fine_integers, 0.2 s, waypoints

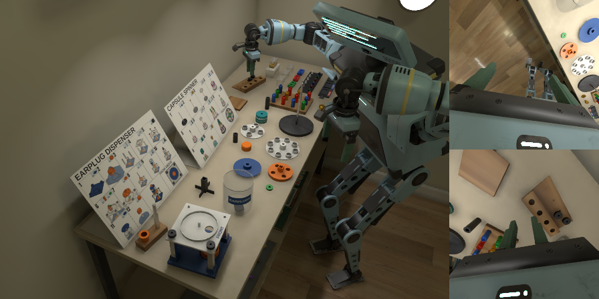R 357 -637 129, -1 1 -100, 13 -99 -1, 30. L 398 291 355, 0 -1 -100, 0 -100 1, 110. Base. Camera 937 1053 1048, -20 -75 -63, -97 25 1
35668,-63670,12871,-31287,-2070,110,2984,39783,29119,35539,31338,19,-1,11000,0,0,0

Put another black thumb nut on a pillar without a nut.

31829,-73202,11875,-30674,-6719,164,2984,39827,29185,35533,31418,9,5,11000,-6,-5,0
